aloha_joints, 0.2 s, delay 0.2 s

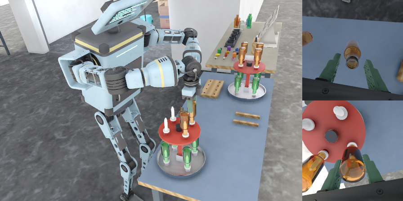R joints 110 15 -94 66 99 -91 42, 562 -93 320, 1 0 -100, -16 99 0, 41. L joints 81 60 -93 121 -110 77 -115, 356 270 112, 0 -1 -100, -4 100 -1, 50. Torso joints 503. Base. Camera 1043 -932 995, -55 64 -54, 80 59 -11
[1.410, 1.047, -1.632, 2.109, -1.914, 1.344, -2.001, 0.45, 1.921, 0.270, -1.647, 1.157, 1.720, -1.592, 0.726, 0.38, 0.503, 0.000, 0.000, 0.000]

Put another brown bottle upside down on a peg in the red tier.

[1.396, 1.042, -1.638, 2.100, -1.929, 1.332, -2.001, 0.45, 1.917, 0.270, -1.650, 1.158, 1.715, -1.592, 0.722, 0.29, 0.503, 0.000, 0.000, 0.000]
